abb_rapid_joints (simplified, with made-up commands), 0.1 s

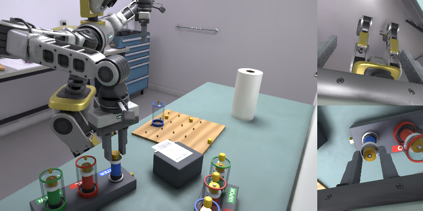R joints 62 115 -72 96 -79 82 -150, 222 -607 115, 0 0 -100, -74 -67 0, 30. L joints 125 40 -82 126 -49 97 -89, 255 115 287, 0 0 -100, 0 -100 0, 110. Torso joints 377. Base. Camera 311 -1145 476, 2 92 -39, 100 0 5
T_ROB_R: MoveAbsJ [62.4,115.3,-71.9,96.1,-79.2,81.6,-150.1], v10, fine, tool0;
T_ROB_R: g_MoveTo 30.2;
T_ROB_L: MoveAbsJ [125.4,40.3,-81.9,126.4,-49.4,97.3,-89.1], v10, fine, tool0;
T_ROB_L: g_MoveTo 110.0;
Set_torso [377.0];
Set_base [0.0,0.0,0.0];

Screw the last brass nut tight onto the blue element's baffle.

T_ROB_R: MoveAbsJ [62.7,115.1,-72.0,95.9,-79.3,81.8,-169.9], v20, fine, tool0;
